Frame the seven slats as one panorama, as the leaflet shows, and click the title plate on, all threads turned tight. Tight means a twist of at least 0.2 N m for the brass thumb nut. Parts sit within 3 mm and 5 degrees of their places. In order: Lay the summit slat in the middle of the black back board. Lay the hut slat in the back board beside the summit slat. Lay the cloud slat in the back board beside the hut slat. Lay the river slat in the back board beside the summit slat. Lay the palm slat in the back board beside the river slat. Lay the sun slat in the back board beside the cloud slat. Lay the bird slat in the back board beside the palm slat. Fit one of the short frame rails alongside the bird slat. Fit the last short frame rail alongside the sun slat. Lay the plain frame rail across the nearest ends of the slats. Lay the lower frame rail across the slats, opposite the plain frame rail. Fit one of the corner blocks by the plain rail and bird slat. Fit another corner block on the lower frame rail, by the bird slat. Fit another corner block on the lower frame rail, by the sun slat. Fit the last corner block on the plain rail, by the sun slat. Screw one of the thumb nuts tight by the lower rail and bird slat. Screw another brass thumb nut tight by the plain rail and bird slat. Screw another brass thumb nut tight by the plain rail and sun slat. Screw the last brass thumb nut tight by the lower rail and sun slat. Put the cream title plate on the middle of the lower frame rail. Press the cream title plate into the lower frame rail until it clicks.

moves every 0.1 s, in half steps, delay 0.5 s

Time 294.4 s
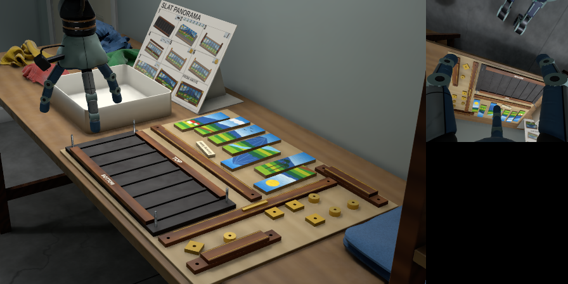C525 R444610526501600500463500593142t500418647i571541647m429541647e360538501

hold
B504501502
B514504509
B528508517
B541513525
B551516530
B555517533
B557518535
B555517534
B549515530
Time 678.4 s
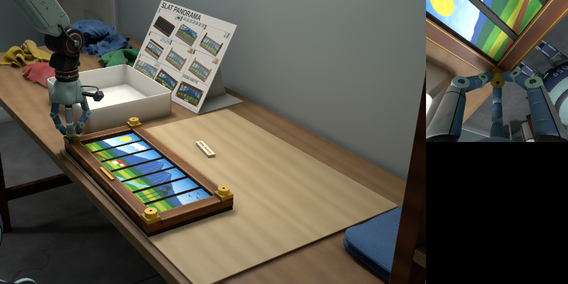C525 R411670630500600501423501437022t500483647i517510646m483510646e376541584

hold
R503500499500522500500t499509496i491493496m513492493
R503500499500568500500t499511495i488493494m515491492
R501500498500604500500t499511495m515490492
R502500496498618499500t499511495i488493494
R502500496497618501500t499510495
R501500498499618502500t499510495
R499500497500620500500
R499500497500620500500
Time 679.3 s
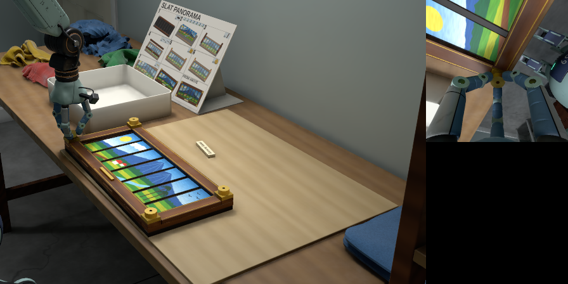C525 R411670630500600502406501465021t500483646i517510646m484511646e376541584

R499500497499620502500
R501498498499618502500
R500500500500618500500
R498500499500618500500
R498498499499618502500
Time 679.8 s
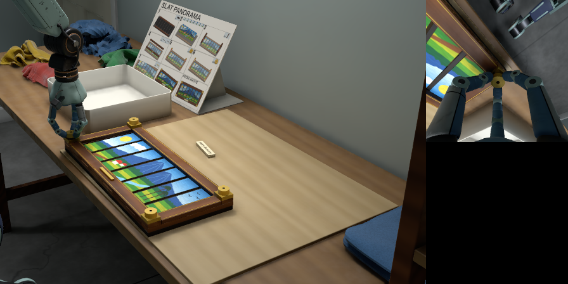C525 R411670629500600501428499569021t500484646i517510646m484511646e376541584

R499500502499620502500
R499500502499620502500t499510496i486494494m513489492
R499498502500620500500
R499498502500618500500
R500500500500618500500
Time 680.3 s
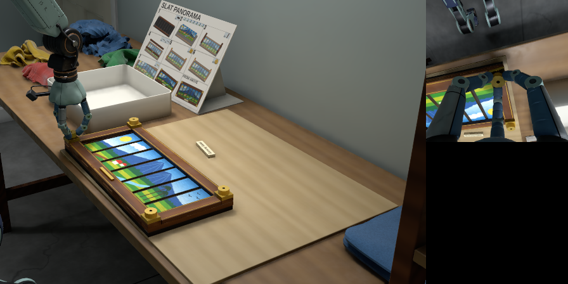C525 R411670629500600502529498596021t500483646i517509646m485511646e376541583

R502500501499618502500
R502498501499620502500
R502498501500620500500
R502500501500620500500
R502500501500618500500
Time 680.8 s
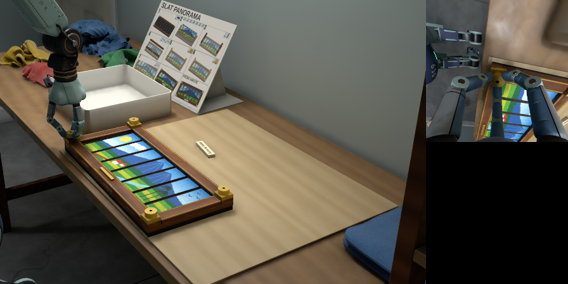C525 R410670630500600501599499516021t500483647i517509646m484510646e376541583

R502498501500618500500
R502498501499618502500
R503500499499620502500
R503500499498600499500t500507497i493497497m508495496
R503498499498558499500t500501500i499500500m501499500
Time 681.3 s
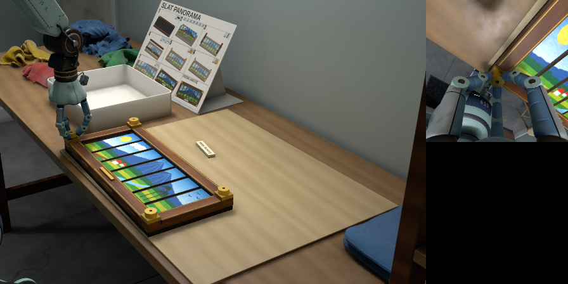C525 R411670630500600502558501418021t500482647i516509646m484509646e376541584

R501498498500500500500t500498500i502501500m499501500
R499500497500438500500t500496500i504502500m497502500
R498500499500396500500t500492499i506503499m496503499
R500500500500382500500t500493499i505502500m495504499
R500500500500380500500m498502500
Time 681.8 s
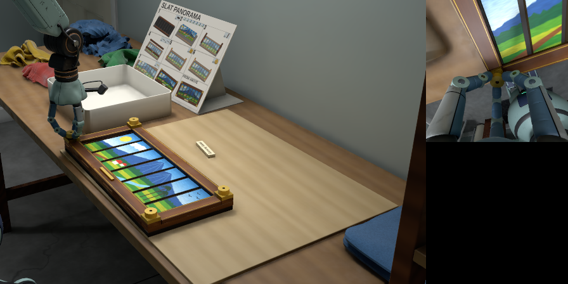C525 R411670630500600501463501407021t500482647i516510646m483510646e376541584

R500500500501380498500t500499500
R500500500503382499500t500501500
R500500500500380500500m501499500
R500500500500380500500
R500500500500380500500
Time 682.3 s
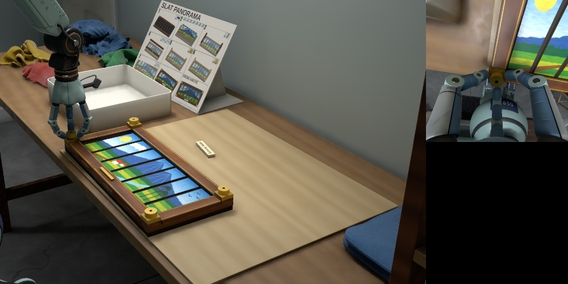C525 R411669630500600501535501406035t500474646i521512646m478513646e376541584

R501500498500380500500
R500500500500380500500
R500500500500380500500
R500500500501382498500
R500500500501382498500
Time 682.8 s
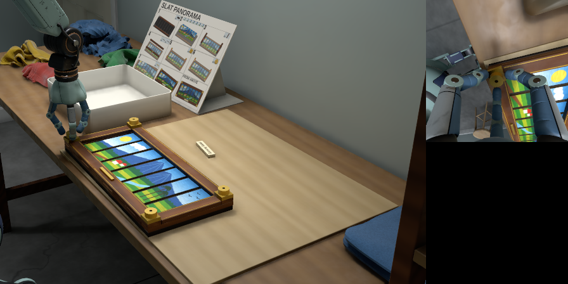C525 R411669630500600501600500490035t500474646i522512646m478513646e376541584

R500500500500380500500
R500500500500378500500
R500500500500380500500
R500500500500382500500
R500500500500380500500
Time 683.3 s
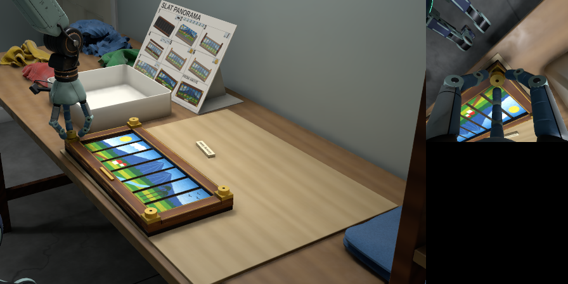C525 R411669630501600501553498585035t500474646i522512646m478513646e376541584

R500500500501380498500
R500500500501380498500
R500500500500380500500
R500500500500380500500
R500500500501380498500t500504500i496498500m504498500
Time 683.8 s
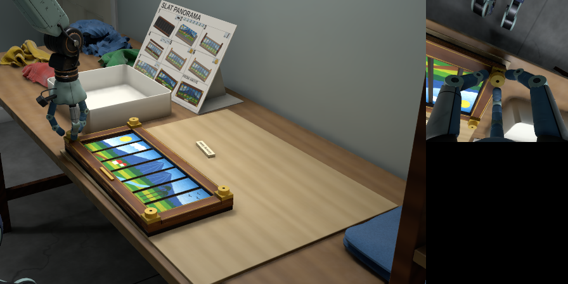C525 R411669630500600501446499584035t500474646i522512646m478513646e376541584

R500500500501380498500
R500500500500404500500t500504500i496498500m504498500
R500500500500448500500t500504500i496498500m504498500
Rt500504500i496498500m504498500
Rt500504500i496498500m499500500
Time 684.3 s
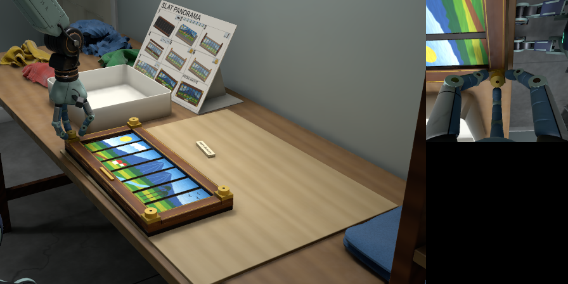C525 R411669630500600501401500487035t500474646i522512646m478513646e376541584

Rt500501500i499500500m501499500
R500500500500524500500t500504498i495497497m507496497
R500500500500570500500t500507497i490494495m512493495
R500500500499604502500
R500500500499616502500t500507497i490495495m511493495
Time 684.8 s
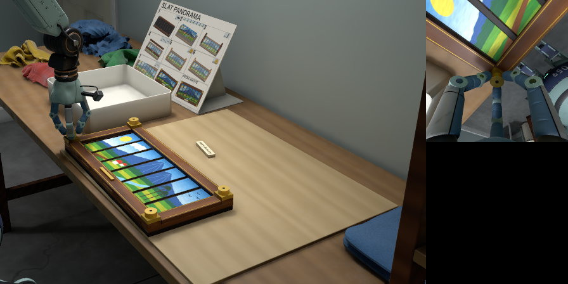C525 R411669630500600501423501437024t500481647i517510647m482510647e376541584

R500500500500618500500t500508496i488495494m512493494
R500498500500620500500t500509496i487494493m513492493
R500498500500618500500i486494493m513491493
R500500500499618502500t500509496
R500498500499618502500
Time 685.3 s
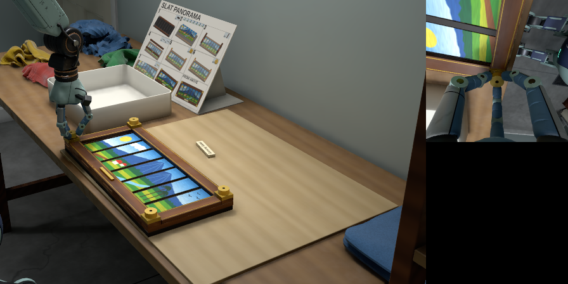C525 R411669630500600501401500487022t500482646i516508646m483510647e376541584

R500498500500618500500
R500500500500618500500
R500498500499618502500
R502498501499620502500
R502498501500620500500
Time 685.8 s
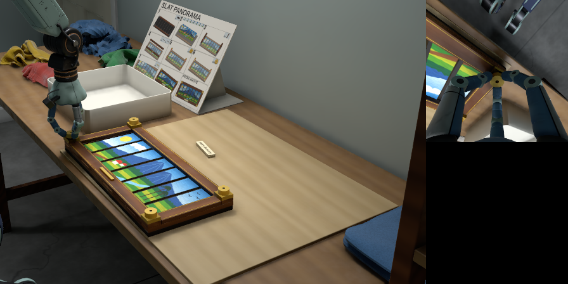C525 R411670630500600501444499583021t500482646i516508646m484510647e376541584

R500498500500618500500
R500498500500618500500i485495493m512491493
R500498500499620502500
R500498500499618502500
R503498499500618500500
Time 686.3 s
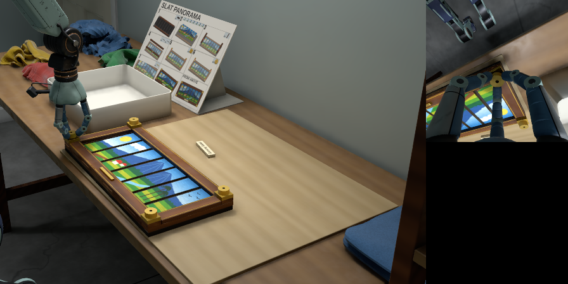C525 R411670630500600501550499587021t500482646i516508646m484510646e376541584

R501498498500620500500
R500498500500620500500
R500498500500618500500
R501498498500618500500
R501498498499618502500
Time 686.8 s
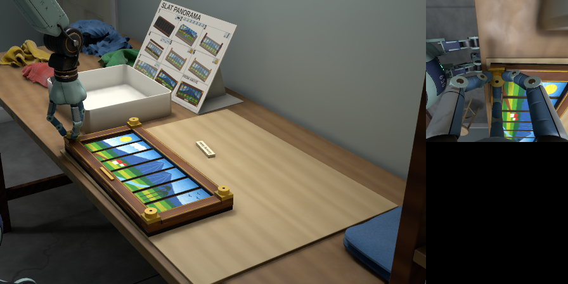C525 R411670630500600501600500495021t500482646i516509646m484509646e376541584

R500498500499618502500
R500498500500620500500
R500498500500598500500t500506498i492497497m508495497
R500498500500556500500t500501500i499500500m501499500
R500498500500502500500t500498500i502501500m498501500
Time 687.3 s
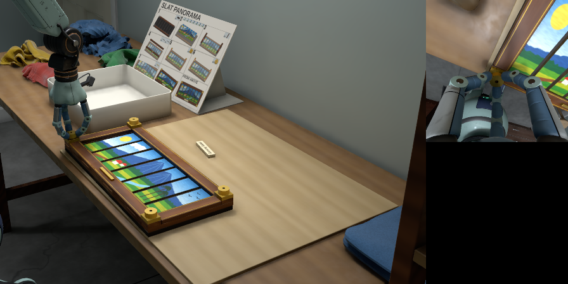C525 R411670630500600501540501408021t500481646i516509646m483509647e376541584

R500500500500438500500t500496500i503502500m497502500
R500500500500396500500t500494499i505503499m496503499
R500500500501382498500t500495500i505503500
R500500500501380498500
R498500499500378500500
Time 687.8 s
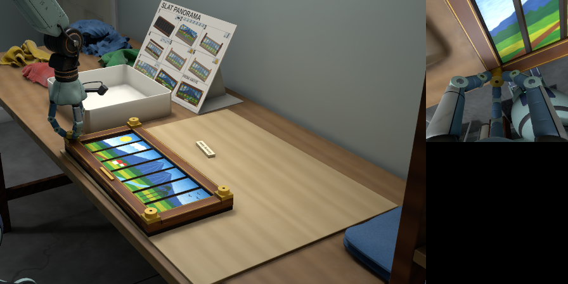C525 R411669630500600502462502407023t500481647i516509647m482510647e376541584

R500500500500380500500
R500500500501382498500
R500500500501380498500
R500500500500378500500
R500500500500380500500
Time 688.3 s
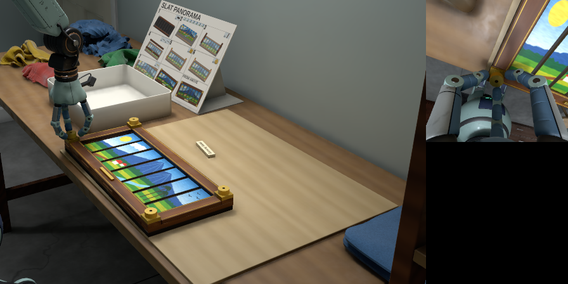C525 R411669630500600501556501417034t500475646i522513646m478512646e376541584

R500500500500382500500
R500500500500382500500
R500500500500380500500
R500500500500380500500
R500500500501380498500
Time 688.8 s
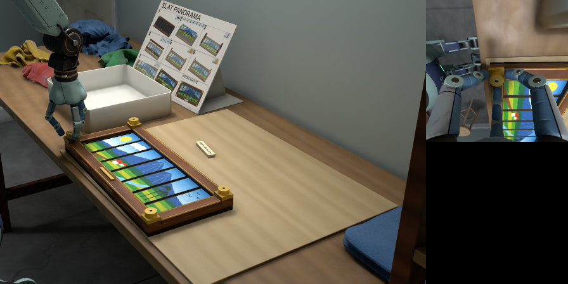C525 R411669630500600501599499514035t500475646i522513647m478513646e376541584

R500500500501380498500
R500500500500380500500
R500500500500380500500
R500500500500380500500
R500500500501380498500
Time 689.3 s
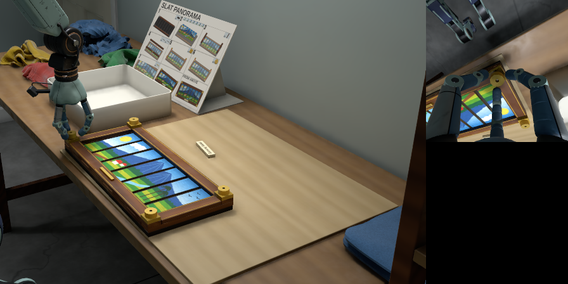C525 R411669630500600501531499595035t500475646i522513647m478513646e376541584

R500500500501380498500
R500500500500380500500
R500500500500380500500
R500500500501380498500t500505500i496498500m504498500
R500500500501380498500
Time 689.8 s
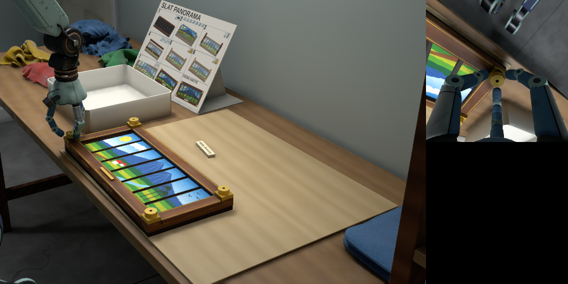C525 R411669630500600501428499569035t500475646i522513647m478513646e376541584

R500500500500402500500t500505500i496498500m504498500
R500500500500450500500t500505500i496497500m504498500
Rt500505500i496497500m504498500
Rt500505500i496497500m504498500
Rt500502499i498499499m502499499
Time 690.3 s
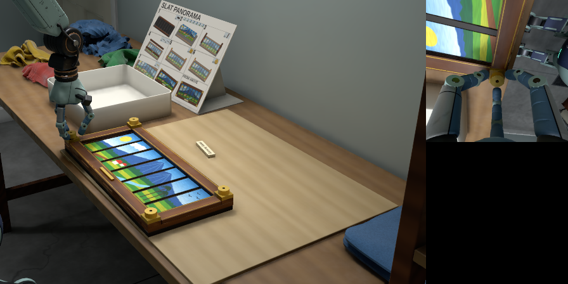C525 R411669630500600501406501465032t500477647i521512647m479512647e376541584

R500500500500522500500t500506497i493496496m507496496
R500500500500568500500t500510495i488493493m512493493
R501500498499606502500t500511494i486492492m514491492
R499500497499618502500t500511495i486493493m513491493
R498498499500618500500
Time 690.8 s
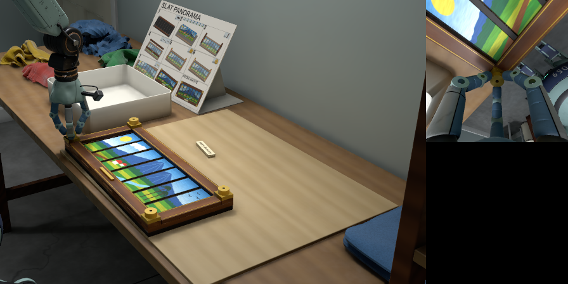C525 R411669630500600501423501436023t500481647i517510647m482510647e376541583

R498498499500618500500
R500498500499618502500
R500498500499620502500
R500500500500620500500
R500498500500618500500
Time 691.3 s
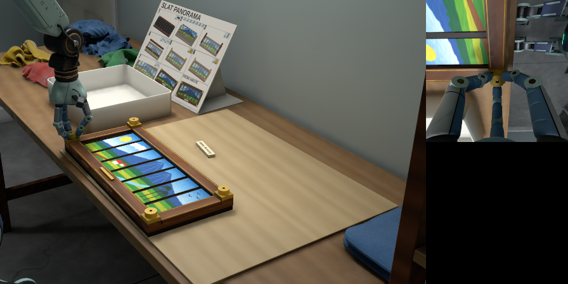C525 R411670630500600501400500508021t500482646i516509646m484510646e376541584

R500498500499618502500
R500500500499618502500
R500500500500620500500
R500498500500618500500
R500498500499618502500
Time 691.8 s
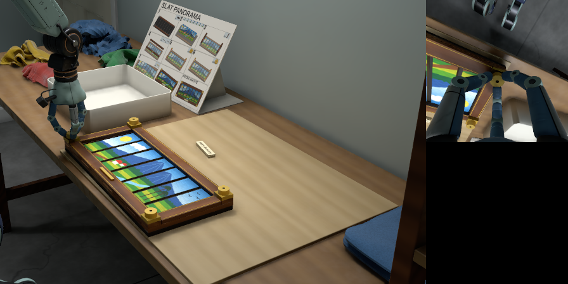C525 R411670630501600502463499593021t500482646i516509646m484510646e376541583

R500500500499618502500
R500500500500620500500
R500498500500620500500
R500498500500618500500i486494493m511491494
R502500501500618500500
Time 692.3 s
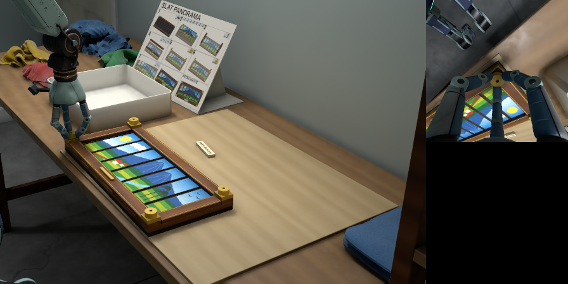C525 R410670630500600501567499574021t500482646i516509646m484510646e376541583

R500500500500618500500
R500498500500618500500
R500500500499618502500
R501500498499618502500
R501498498500620500500
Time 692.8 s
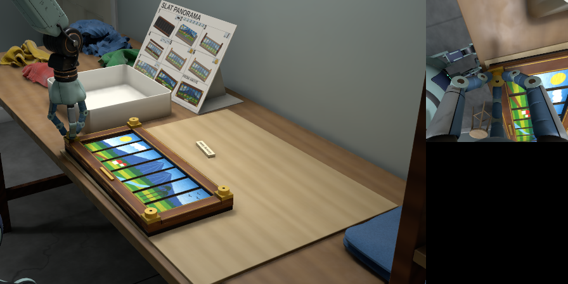C525 R410670630500600501596500473021t500482646i516509646m484510646e376541584

R500500500500620500500
R500500500500598500500t500506498i493496497m507495497
R500498500500558500500t500501500i499500500m501499500
R498500499500502500500t500498500i502501500m498501500
R500500500500438500500t500496500i503502500m497502500
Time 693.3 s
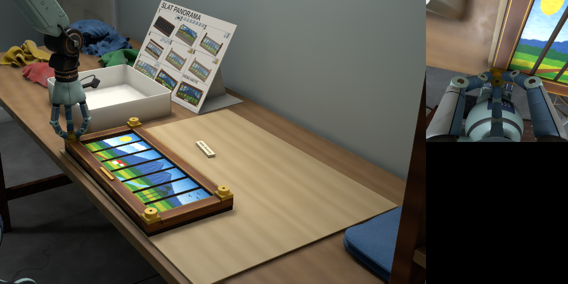C525 R411670630500600501519501402021t500482646i516509646m483509646e376541584

R500500500500396500500t500494499i505503499m495503499
R500500500501382498500t500494500i505503500m496503500
R500500500501380498500t500496500i503502500m498502500
R500500500500380500500t500499500
R500500500500382500500
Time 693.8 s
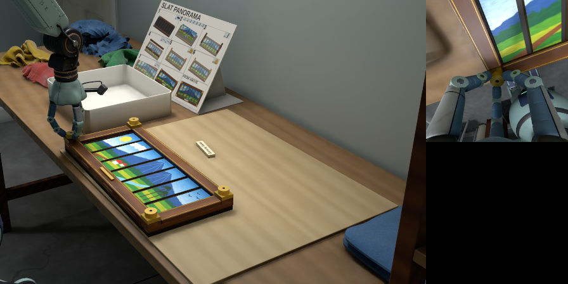C525 R411670630500600502472502404024t500480647i517510647m482510647e376541584

R500500500501380498500
R500500500501380498500
R500500500500380500500
R500500500500380500500
R500500500500382500500
